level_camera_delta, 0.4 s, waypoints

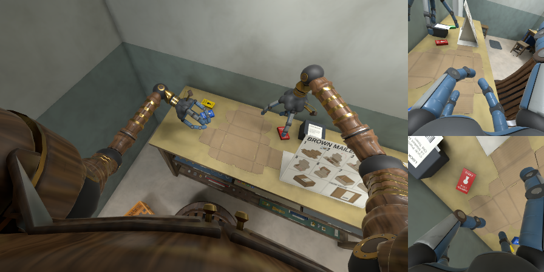R 443 750 547, 0 100 0, -98 0 22, 73, tips 0 17 157, 125 0 171, 0 109 179, -125 0 171. L 10 720 483, 82 35 -45, -1 -79 -62, 195, tips 0 147 156, 15 0 179, 0 -80 179, -20 0 179. Base. Camera 916, 0 87 49, 100 0 0

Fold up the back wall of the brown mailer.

R462523505509543505501t500500500i500500500r500500500 L500500500t500500500i500500500m500500500r500500500 B500500500
